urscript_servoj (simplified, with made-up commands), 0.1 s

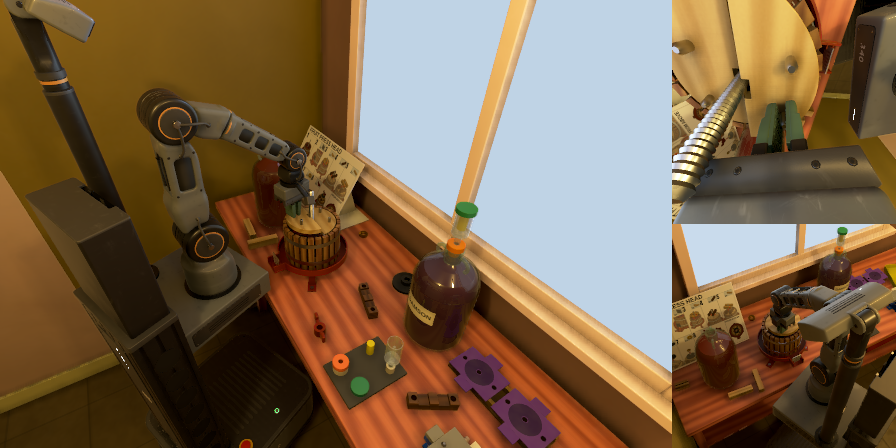R joints 14 -7 134 0 53 83, 338 -66 230, -1 1 -100, -99 12 1, 9. Torso joints 477. Base. Camera -303 -705 874, 64 47 -61, 60 -80 2
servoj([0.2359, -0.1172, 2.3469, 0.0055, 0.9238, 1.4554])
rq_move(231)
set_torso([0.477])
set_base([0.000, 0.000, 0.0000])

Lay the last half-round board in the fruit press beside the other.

servoj([0.2363, -0.1157, 2.3482, 0.0070, 0.9179, 1.4566])
rq_move(255)
set_base([0.000, 0.000, -0.0005])
